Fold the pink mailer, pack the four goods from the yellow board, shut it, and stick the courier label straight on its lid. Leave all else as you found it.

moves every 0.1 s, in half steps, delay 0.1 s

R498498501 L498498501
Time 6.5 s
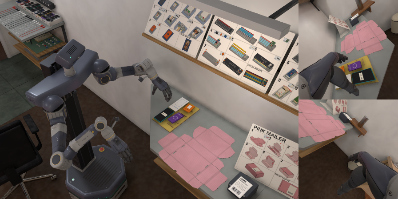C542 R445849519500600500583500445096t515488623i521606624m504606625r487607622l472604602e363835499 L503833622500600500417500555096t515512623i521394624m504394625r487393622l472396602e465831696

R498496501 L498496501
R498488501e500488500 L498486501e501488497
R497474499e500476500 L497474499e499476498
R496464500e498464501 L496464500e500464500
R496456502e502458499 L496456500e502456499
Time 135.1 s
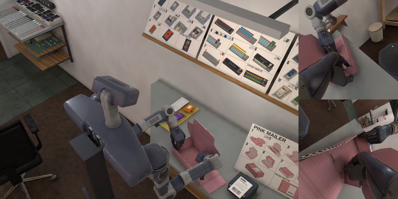C542 R566879518535590527428507569000t527554618i518560625m505550621r488555622l474556609e504841454 L524871549496600498445499583013t515471624i515429626m507456573r490460566l479461560e450837539

Lt500497500
Lt500496500
hold
Lt500496500
Lt500497500
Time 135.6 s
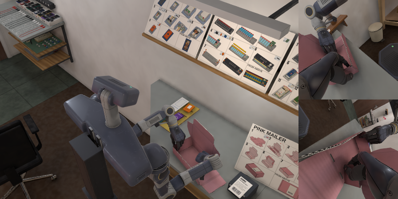C542 R566879518535590527428507569000t527554618i518560625m505550621r488555622l474556609e504841454 L524871549496600498445499583008t515465624i515428626m507456573r490460566l479461560e450837539

Lt500496500
Lt500496500
hold
Lt500496500
Lt501494498i501510498
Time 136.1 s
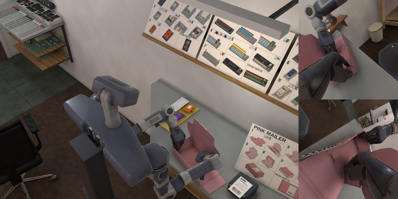C542 R566879518535590527428507569000t527554618i518560625m505550621r488555622l474556609e504841454 L524871549496600498445499583003t515460624i515428626m507456573r490460566l479461560e450837539

Lm500500499r500500498l500500499
Lt501493497i501511498l500500498
Lt501492497i501512498m500501498r500499498
Lt500491497i501513498r500499498l500500498
Lt500490497i501513497m500500498
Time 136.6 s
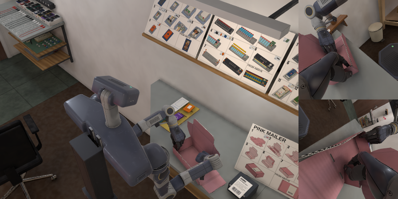C542 R566879518535590527428507569000t527554618i518560625m505550621r488555622l474556609e504841454 L524872549495600498445499583000t515458624i515430626m507456572r490460564l479461558e450837539

Lt501489496i502515496r500500498
L501506502
L500508500500502500500t501487495i502517496m500500499l501499499
L500510500
L502512499498504501500t501485494i502518495m500500499
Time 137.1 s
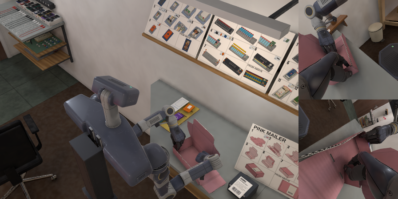C542 R566879518535590527428507569000t527554618i518560625m505550621r488555622l474556609e504841454 L524872549496600498445500584000t515458624i515431625m507456570r490459562l479460556e450837539

L503514497t502483493i503519495r500500499l500500499
L503516497501504502500
Lt502480491i503520494m500500499
L501516497
Lt501478490i502521493m500500499r500499499l500500499
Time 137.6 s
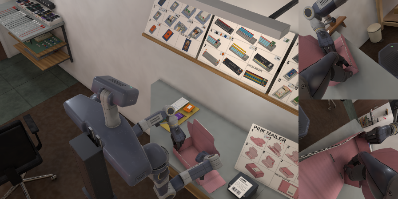C542 R566879518535590527428507569000t527554618i518560625m505550621r488555622l474556609e504841454 L524872548496600497447500585000t516459624i516433625m507456569r490459561l479460555e451837539

hold
Lt501476489i503523492m500500499
L500522496t502475488i504524492r500500499
L502534495
L502540495t503474487i504526490m500500499l501499499
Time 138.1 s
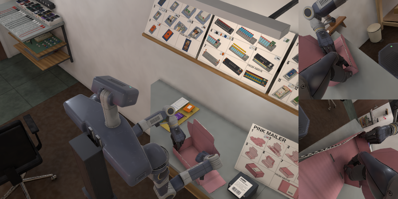C542 R566879518535590527428507569000t527554618i518560625m505550621r488555622l474556609e504841454 L524873548496600497447500585000t516459624i516434625m507456567r490459560l478460554e451837539

L502544495t503472486i504526490
Lt503470485i504525490r500499499
L499536498
L498534496t502466484i501525490m499501502
hold
